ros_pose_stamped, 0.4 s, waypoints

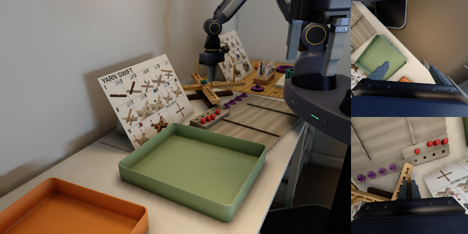R 411 -359 162, 0 1 -100, 89 46 0, 9. L 419 324 405, 0 0 -100, 0 100 0, 110. Base. Camera 749 803 540, -13 -90 -42, -99 16 -3
right_pose: {position: {x: 0.4108, y: -0.3586, z: 0.1617}, orientation: {x: -0.518, y: -0.855, z: -0.005, w: 0.004}}
right_gripper: {position: 0.0092}
left_pose: {position: {x: 0.4185, y: 0.3244, z: 0.4046}, orientation: {x: 0.000, y: -1.000, z: 0.000, w: 0.001}}
left_gripper: {position: 0.1100}
base: {forward: 0.0000, left: 0.0000, turn_left: 0.000}

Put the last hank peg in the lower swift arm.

right_pose: {position: {x: 0.3952, y: -0.3809, z: 0.1348}, orientation: {x: -0.518, y: -0.855, z: -0.003, w: 0.001}}
right_gripper: {position: 0.0000}
left_pose: {position: {x: 0.4190, y: 0.3243, z: 0.4044}, orientation: {x: 0.000, y: -1.000, z: 0.000, w: 0.001}}
base: {forward: -0.0002, left: -0.0002, turn_left: 0.000}
